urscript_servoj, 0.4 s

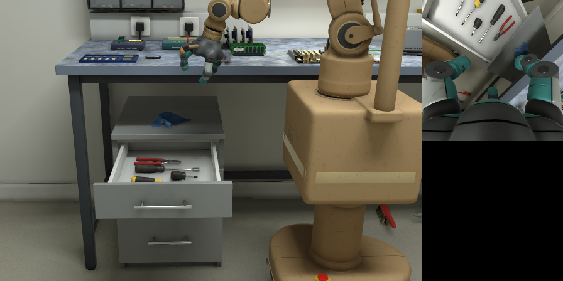R joints 14 16 149 -9 71 65, 455 -136 382, 28 -22 -94, 18 -94 28, 80, tips 0 -50 119, 44 25 120, -43 25 120. Torso joints 18. Camera 491 1389 709, -4 -94 -35, -100 4 1
servoj([0.2364, 0.2824, 2.5978, -0.1591, 1.2456, 1.1387])
rq_move(102)
set_thumb([0.000, -0.050, 0.119])
set_index([0.044, 0.025, 0.120])
set_middle([-0.043, 0.025, 0.120])
set_torso([0.018])

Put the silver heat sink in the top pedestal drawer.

servoj([0.5132, 0.0939, 2.4000, 0.0189, 1.2066, 0.7677])
set_middle([-0.044, 0.025, 0.120])
